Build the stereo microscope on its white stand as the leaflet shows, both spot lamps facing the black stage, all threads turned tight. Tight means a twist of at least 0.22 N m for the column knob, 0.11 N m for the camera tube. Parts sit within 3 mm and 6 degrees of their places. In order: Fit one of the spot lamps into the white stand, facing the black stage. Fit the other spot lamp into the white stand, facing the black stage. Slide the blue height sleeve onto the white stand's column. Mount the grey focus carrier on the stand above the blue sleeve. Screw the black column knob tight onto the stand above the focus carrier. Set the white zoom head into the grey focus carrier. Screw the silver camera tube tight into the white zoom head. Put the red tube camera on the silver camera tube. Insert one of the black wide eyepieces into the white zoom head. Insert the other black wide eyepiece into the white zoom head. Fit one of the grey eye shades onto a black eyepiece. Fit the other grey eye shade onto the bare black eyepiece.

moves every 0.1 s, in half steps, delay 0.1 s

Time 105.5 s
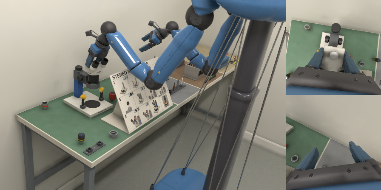C527 R513645705431564533509462592094e614651656 L451649617467591526562500579058e530644576

L502510496
L502512496500500498500
L502512498
L504524500
L504534500
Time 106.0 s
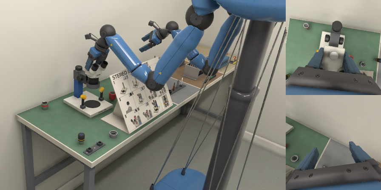C527 R513645705431564533509462592094e614651656 L451656616467591526562500579058e532645575

L504532498
L504524498
L504516498
L502508500
L502500500
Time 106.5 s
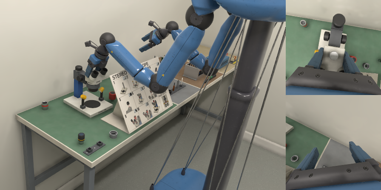C527 R514644705431564533509462592094e614651656 L451663616467591526562500579058e536646574

L504500500
hold
hold
L502494500500500500500
hold
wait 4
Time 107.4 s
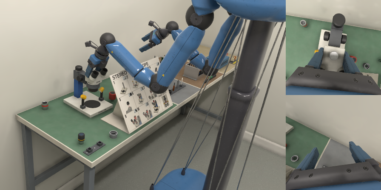C527 R514644705431564533509462592094e614651656 L451663616467591526562500579058e536647574

hold
hold
L502498500500500500513
hold
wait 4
L502496498
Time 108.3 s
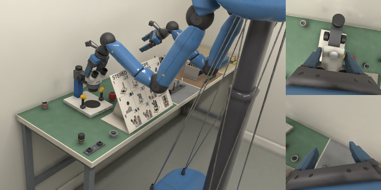C527 R514644705431564533509462592094e614651656 L451663617467591526562500579071e536646574

L510480492
L512460488502502502500
L494446490510508512500
L466442499523514523500
L428460513535522535500
